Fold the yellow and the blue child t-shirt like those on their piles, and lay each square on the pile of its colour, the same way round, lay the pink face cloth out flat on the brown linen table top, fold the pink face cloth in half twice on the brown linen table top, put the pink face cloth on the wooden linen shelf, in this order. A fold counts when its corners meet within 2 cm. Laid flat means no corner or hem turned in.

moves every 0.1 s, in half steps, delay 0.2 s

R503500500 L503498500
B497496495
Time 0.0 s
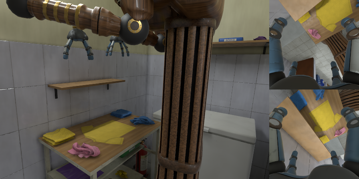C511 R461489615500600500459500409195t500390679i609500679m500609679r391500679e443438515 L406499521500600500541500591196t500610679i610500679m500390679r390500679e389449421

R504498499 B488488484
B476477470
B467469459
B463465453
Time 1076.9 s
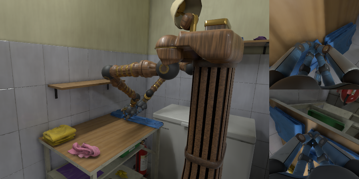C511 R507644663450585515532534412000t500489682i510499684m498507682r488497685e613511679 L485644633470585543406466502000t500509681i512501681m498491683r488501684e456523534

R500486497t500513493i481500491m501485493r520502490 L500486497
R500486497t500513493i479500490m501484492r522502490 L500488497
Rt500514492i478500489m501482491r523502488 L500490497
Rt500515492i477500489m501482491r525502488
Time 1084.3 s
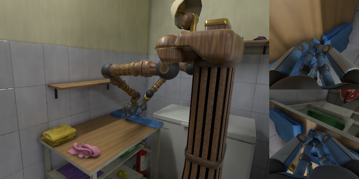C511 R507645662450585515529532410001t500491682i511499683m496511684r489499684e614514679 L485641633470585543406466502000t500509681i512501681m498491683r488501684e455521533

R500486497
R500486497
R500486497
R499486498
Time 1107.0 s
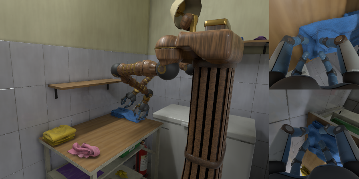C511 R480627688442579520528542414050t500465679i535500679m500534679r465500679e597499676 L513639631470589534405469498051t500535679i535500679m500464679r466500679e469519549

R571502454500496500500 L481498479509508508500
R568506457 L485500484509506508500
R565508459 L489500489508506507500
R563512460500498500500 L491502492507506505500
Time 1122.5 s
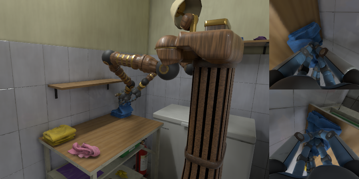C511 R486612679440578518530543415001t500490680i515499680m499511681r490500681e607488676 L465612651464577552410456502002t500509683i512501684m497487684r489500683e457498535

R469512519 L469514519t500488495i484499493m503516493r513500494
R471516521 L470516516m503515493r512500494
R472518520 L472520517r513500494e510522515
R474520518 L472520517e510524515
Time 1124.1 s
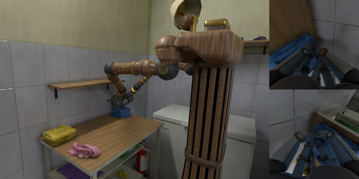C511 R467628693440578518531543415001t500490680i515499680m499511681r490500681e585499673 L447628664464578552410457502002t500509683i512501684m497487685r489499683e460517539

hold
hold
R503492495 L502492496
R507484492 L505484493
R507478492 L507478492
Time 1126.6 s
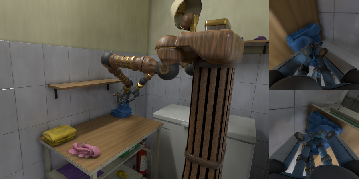C511 R485613680442580516533541415001t500490680i515499680m499511681r490500681e604488675 L464613652466580550409459504002t500509683i512501684m497487685r489499683e455503533

R483520508 L483522508
R479518512500500497500 L479516512t500488494m503517492r514501493
R479518512 L479518512499500498500m503516493r513501494
R479516512 L480518513
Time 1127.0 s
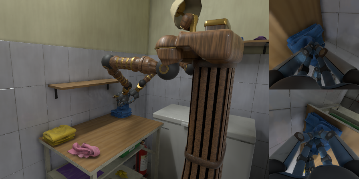C511 R482619682443581515534540415001t500490680i515499680m499511681r490500681e598490675 L462619654467581549409460505002t500509683i512501684m497487685r489499683e456507535

R483518511 L483518511
R485516510499500498500 L485516510500502500500
R486516508e468514495 L485514507t500489495
R487514506502498499500e479524499 L487516506
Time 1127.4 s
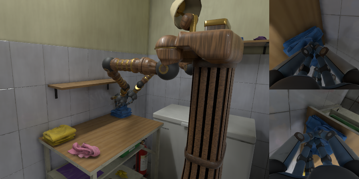C511 R478623685443581515535540415001t500490680i515499680m499511681r490500681e591492674 L458623657468582548408461506002t500509683i512501684m497487685r489500684e457511537

R489514506e478520497 L488516507500500500500
R489512506e478520497 L489514506r513500493
R488514504e478522497 L490512503500500500500
R490512503e476516496 L492510503
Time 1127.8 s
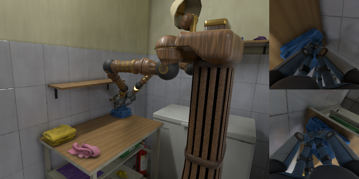C511 R475627688444582514536539416001t500490680i515499680m499511681r490500681e589496674 L454627659469582548408461506002t500509683i512501684m497487685r489500684e458514538

R492508503e483518498 L492508503
R497504500e489514499 L496504501
Re488506497 L499500498500500500500
Re486498496
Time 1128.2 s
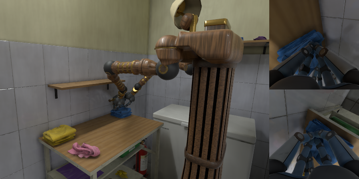C511 R472630689444582514536539415001t500490680i515499680m499511681r490500681e587499674 L452630661469582548408461507002t500509683i512501684m497487685r489500683e459516539

Re486498496
Re488504497
Re488504497
Re488502497
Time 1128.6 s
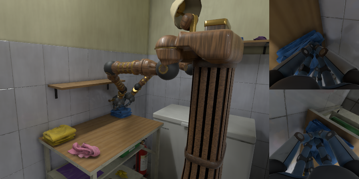C511 R472630689444582514536540416001t500490680i515499680m499511681r490500681e587499674 L452630661469582548408461507002t500509683i512501684m497487685r489500683e459516539

Re486498496
Re486498496
R500496497i485501492 Lm503515493
Rt500504496i491501494m501490493r509500493e486496496 L498496497t500496498i491499496m503508495r507500495
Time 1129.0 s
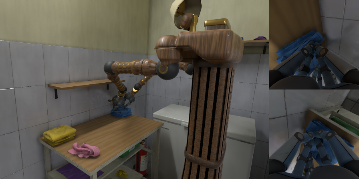C511 R473630689444582514536540416001t500490680i515499680m499511681r490500681e587499674 L452630661469582548408461507002t500509683i512501684m497487685r489500683e459516539

R500496500499500498500t500493498i502501497m501505497r495500496e483498495 L495494497t500503497i504499497m503496497r491500499
R500494503t500486499i510501499m501514498r482500501e486498496 L495494497t500515497i513499496m503489495r487500496
R500494503t500485501i511501500m502516499r484500500e490504497 L495494497t500516497i515500495m503484498r484501499
R501494502t500490501i511500501m501515500r489500500e492508499 L495494497i520500496m502485495r490501497
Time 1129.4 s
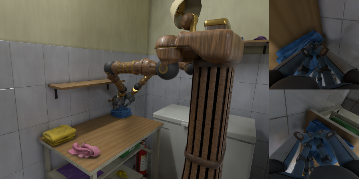C511 R472629690445582514536539415006t500487678i516500678m499513679r487499679e587498674 L452629661469582548408461507005t500510682i513500684m498486683r486499682e459516539

R501496502i505500500m501506500e492508499 L496494495t500506499i508500498m501493498r495500499
R501496502i501500500e492508499 L496494495t500502499i502500500m500499499
R500494500m500499501e494506499 L496496495i497500500m500501501
R498494501e492508499 L496496498
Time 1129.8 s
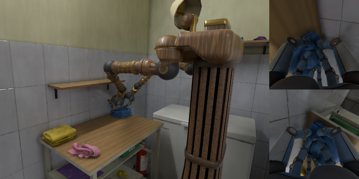C511 R472629691445582514536539415033t500474679i527500679m500527678r475500679e588499674 L450628661469582548408461507033t500525679i529500679m500473678r474500679e459515538

R498496501 L496494498
R502496499 Li499500500m500501500
hold
hold
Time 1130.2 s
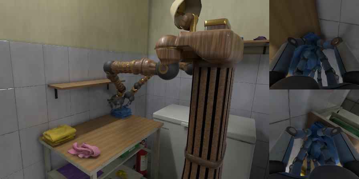C511 R472628692445582514536539415032t500474679i526500679m500526679r474500679e589500675 L449628661469582548408461507033t500526679i526500679m500473679r474500679e458515538

hold
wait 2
R501500494 L501498494
R502500493
L502498496
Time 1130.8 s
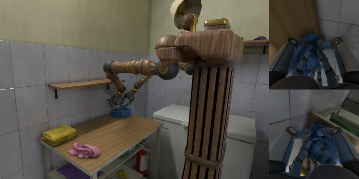C511 R472628692445582514536539415032t500474679i526500679m500526679r474500679e589500675 L449628661469582548408461507032t500526679i526500679m500474679r474500679e458515538

hold
hold
R502490496e497504500 L500490497
R502482496e503500500 L500482497
R502476496e500496500 L502476496
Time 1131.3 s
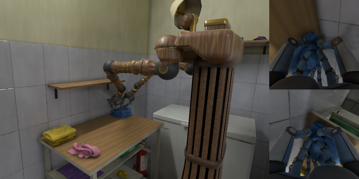C511 R472628692445582514536539415032t500474679i526500679m500526679r474500679e590500675 L449628660469582548408461507032t500526679i526500679m500474679r474500679e458514538

R502476496e503496500 L502476496
R502480493501500502500e507506502 L500478497
R504484492e517514505 L503482495501500502500
R511486489501502504500e529522508 L510484490504498502500
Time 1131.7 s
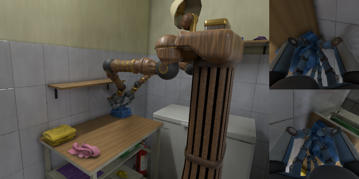C511 R472623692445582514536539415032t500474679i526500679m500526679r474500679e593499676 L449623660469582548408461507032t500526679i526500679m500474679r474500679e458511537

R516484482502504506500e539532510 L519486485505496503500
R524488476502504506500 L527488479505496503500
R527488473501504507500 L530486476505498503500
R528494470501504507500 L530494476505498503500
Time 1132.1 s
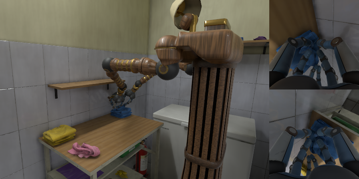C511 R474620689442580516534541415032t500474679i526500679m500526679r474500679e603505678 L452620659466580549409459504032t500526679i526500679m500474679r474500679e456509535

R525496473502504506500 L528496480505496503500
R523500477 L524500481
R519504479 L521504481e501504502
R516506482 L520510484e502506503
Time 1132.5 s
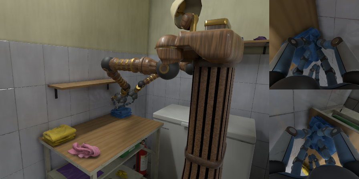C511 R480619684439577519529543415032t500474679i526500679m500526679r474500679e614512679 L458619654463577552410457500032t500526679i526500679m500474679r474500679e455509533

R516510482 L519512485e501512502
R515512483 L517512486e501512502
R513516484 L516514488e502512503
R510514487 L514514489e503516508
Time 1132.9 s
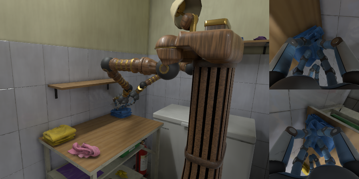C511 R484621681439577519529543415032t500474679i526500679m500526679r474500679e617515679 L463621651463577552410457500032t500526679i526500679m500474679r474500679e455511533

R508512488 L513514490e502514506
R505506491 L506506495
hold
L500498497
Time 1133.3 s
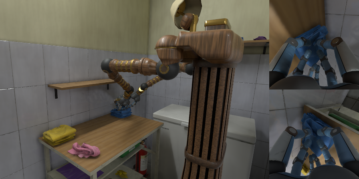C511 R486624679439577519529543415032t500474679i526500679m500526679r474500679e619518679 L465624650463577552410457500032t500526679i526500679m500474679r474500679e455512534

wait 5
R499498498
hold
R500498497
hold
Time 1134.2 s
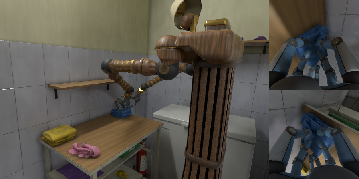C511 R486625679439577518529543415032t500474679i526500679m500526679r474500679e619518679 L465625650463577551410457500032t500526679i526500679m500474679r474500679e455512534

R502500496 L500500497
R500506497501500502500 L500506497503500500500
R498512497 L499512498
R498514497500500503500 L497514500
R497512500 L497514500503498500500
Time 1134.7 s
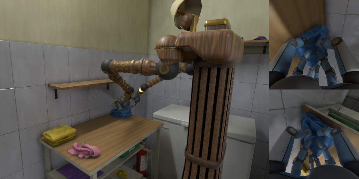C511 R486626679439577519529544415032t500474679i526500679m500526679r474500679e619521679 L465626650463577552410457500032t500526679i526500679m500474679r474500679e455514534

R496512501501502502500 L496512501
R493510501501502502500 L492510503501500502500
R490510503 L489510506
R488508507 L488510507
